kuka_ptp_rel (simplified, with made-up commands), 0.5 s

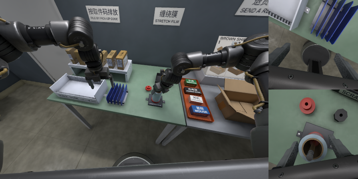R joints 104 32 -115 114 -60 -14 -28, 547 -193 106, 33 11 -94, 31 -95 0, 74. L joints 111 23 -100 103 -84 18 169, 513 168 212, 0 0 -100, 0 -100 0, 110. Torso joints 723. Base. Camera 129 -4 598, 67 -3 -74, -5 -100 0

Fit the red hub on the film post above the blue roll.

R: PTP_REL {A1 3.58, A2 -1.86, A3 0.29, A4 -5.22, A5 -0.69, A6 8.85, A7 -5.41}
L: PTP_REL {A1 0.03, A2 -0.08, A3 -0.07, A4 -0.40, A5 -0.05, A6 0.14, A7 -0.35}
SET_torso({t1 -1.1})
